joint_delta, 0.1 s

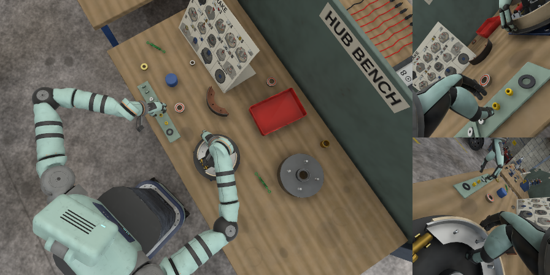R joints 79 33 -57 73 106 -79 -3, 581 -18 55, -1 -12 -99, 26 96 -12, 47, tips 13 9 105, 20 68 105, 5 69 105. L joints 73 79 -72 118 72 -60 71, 524 241 61, -1 0 -100, -97 26 1, 26, tips 13 -20 105, 20 -59 106, 5 -59 106. Torso joints 200. Base. Camera 429 -155 1235, 13 13 -98, 69 -72 0

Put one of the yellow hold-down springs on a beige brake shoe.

R509506502506510490509501t500499500i500500500m500500500 L491494498495486506502499t500500500i500500500m500500500 B500500500
